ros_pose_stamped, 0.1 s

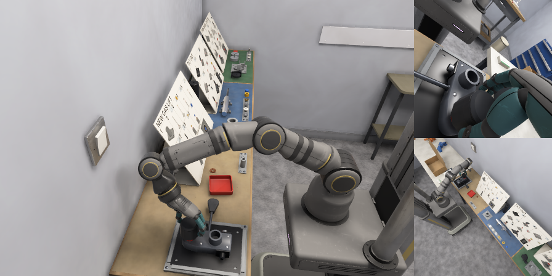R 476 162 98, -1 2 -100, -91 41 2, 60, tips 13 3 104, 20 76 105, 6 76 105. Base. Camera 371 668 807, 9 -79 -61, -99 -12 1
pose: {position: {x: 0.4760, y: 0.1620, z: 0.0977}, orientation: {x: -0.542, y: 0.840, z: 0.011, w: 0.001}}
gripper: {position: 0.0602}
thumb: {thumb_x: 0.0129, thumb_y: 0.0027, thumb_z: 0.1044}
index: {index_x: 0.0201, index_y: 0.0755, index_z: 0.1054}
middle: {middle_x: 0.0056, middle_y: 0.0755, middle_z: 0.1053}
base: {forward: 0.0000, left: 0.0000, turn_left: 0.000}

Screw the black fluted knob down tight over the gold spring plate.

pose: {position: {x: 0.4761, y: 0.1625, z: 0.0981}, orientation: {x: -0.538, y: 0.843, z: 0.006, w: 0.000}}
gripper: {position: 0.0542}
thumb: {thumb_x: 0.0129, thumb_y: 0.0077, thumb_z: 0.1044}
index: {index_x: 0.0201, index_y: 0.0705, index_z: 0.1054}
middle: {middle_x: 0.0056, middle_y: 0.0705, middle_z: 0.1053}
base: {forward: 0.0000, left: 0.0002, turn_left: 0.000}
